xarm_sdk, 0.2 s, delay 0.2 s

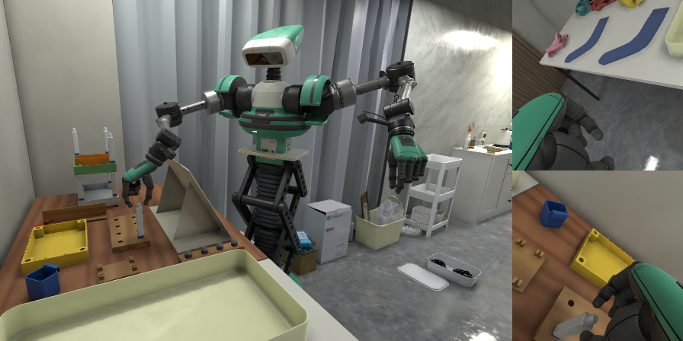R 591 -172 146, 0 -1 -100, 85 -52 0, 18, tips 15 24 124, 16 70 125, 7 44 74, -10 40 66, -21 39 59. L 341 534 270, 0 -1 -100, -91 -40 0, 11, tips 15 -28 124, 16 -65 125, 6 -43 74, -10 -41 66, -21 -39 60. Base. Camera 1141 546 479, -85 -46 -25, -49 87 4
right.set_servo_cartesian([591.3, -172.3, 145.8, 179.8, 0.3, 58.4])
right.set_gripper_position(157)
right.move_thumb(15.2, 23.9, 124.1)
right.move_index(15.6, 69.6, 125.4)
right.move_middle(6.6, 43.6, 73.6)
right.move_ring(-10.0, 40.4, 65.8)
right.move_little(-21.3, 39.1, 59.2)
left.set_servo_cartesian([340.9, 534.2, 270.2, 179.8, -0.5, -66.1])
left.set_gripper_position(99)
left.move_thumb(15.5, -28.2, 124.1)
left.move_index(15.5, -65.4, 125.0)
left.move_middle(6.4, -43.5, 74.3)
left.move_ring(-9.7, -40.6, 66.1)
left.move_little(-20.9, -38.8, 59.8)
base.move(0.0, 0.0, 0.0)

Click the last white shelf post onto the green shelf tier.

right.set_servo_cartesian([591.5, -172.1, 146.3, 179.8, 0.3, 58.4])
right.set_gripper_position(88)
right.move_thumb(15.3, 29.5, 124.1)
right.move_index(15.6, 62.9, 125.5)
right.move_middle(6.5, 43.6, 73.8)
right.move_ring(-10.1, 40.3, 64.9)
right.move_little(-21.0, 39.1, 58.8)
left.set_gripper_position(104)
left.move_index(15.4, -65.3, 124.9)
left.move_middle(6.4, -43.7, 74.0)
left.move_ring(-9.7, -40.7, 66.1)
left.move_little(-20.7, -38.8, 59.8)
